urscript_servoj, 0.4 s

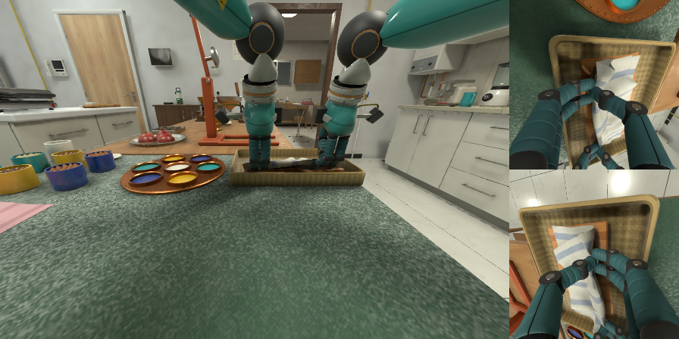R joints 105 62 -84 103 70 -69 -111, 590 -169 43, 35 -1 -94, -94 -1 -35, 0, tips 0 -4 142, 12 5 144, -12 5 144. L joints 132 33 -113 90 -91 53 87, 572 -12 44, 34 -2 -94, 94 0 34, 0, tips 0 2 141, 12 -7 144, -12 -8 144. Torso joints 396. Base. Head 0 22. Camera 190 0 179, 93 0 -38, 0 -100 0
servoj([1.8341, 1.0876, -1.4689, 1.7972, 1.2294, -1.2065, -1.9332]) # right
rq_move(255) # right
set_thumb([0.000, -0.004, 0.142]) # right
set_index([0.012, 0.005, 0.144]) # right
set_middle([-0.012, 0.005, 0.144]) # right
servoj([2.3046, 0.5717, -1.9786, 1.5777, -1.5920, 0.9249, 1.5201]) # left
rq_move(255) # left
set_thumb([0.000, 0.002, 0.141]) # left
set_index([0.012, -0.007, 0.144]) # left
set_middle([-0.012, -0.008, 0.144]) # left
set_torso([0.396])
set_base([0.000, 0.000, 0.0000])
set_head([-0.0016, 0.3848])

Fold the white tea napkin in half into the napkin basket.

servoj([1.8318, 1.0923, -1.4685, 1.8117, 1.2258, -1.2098, -1.9202]) # right
set_thumb([0.000, 0.019, 0.126]) # right
set_index([0.012, -0.014, 0.133]) # right
set_middle([-0.012, -0.014, 0.133]) # right
servoj([2.3065, 0.5767, -1.9826, 1.5990, -1.6021, 0.9242, 1.5379]) # left
set_thumb([0.000, -0.020, 0.126]) # left
set_index([0.012, 0.014, 0.133]) # left
set_middle([-0.012, 0.010, 0.134]) # left
set_head([0.0002, 0.3825])
